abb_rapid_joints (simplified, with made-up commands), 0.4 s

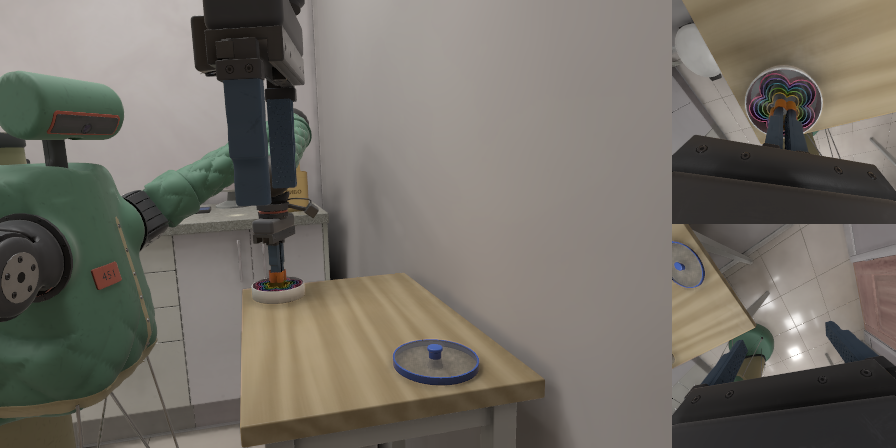R joints -5 115 26 106 -60 101 -154, 584 -541 296, 0 0 -100, 0 -100 0, 110. L joints 124 40 -108 139 110 -74 75, 465 77 55, 0 0 -100, -28 -96 0, 5. Torso joints 454. Camera 648 -875 316, -5 98 -17, 100 4 -5
T_ROB_R: MoveAbsJ [-4.9,115.4,26.1,106.2,-59.6,100.6,-153.8], v10, fine, tool0;
T_ROB_R: g_MoveTo 110.0;
T_ROB_L: MoveAbsJ [124.0,40.3,-108.4,139.1,110.2,-74.2,75.4], v10, fine, tool0;
T_ROB_L: g_MoveTo 4.8;
Set_torso [454.5];

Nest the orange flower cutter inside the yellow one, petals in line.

T_ROB_L: MoveAbsJ [122.5,40.0,-109.5,139.6,107.8,-73.3,76.3], v50, fine, tool0;
T_ROB_L: g_MoveTo 8.0;
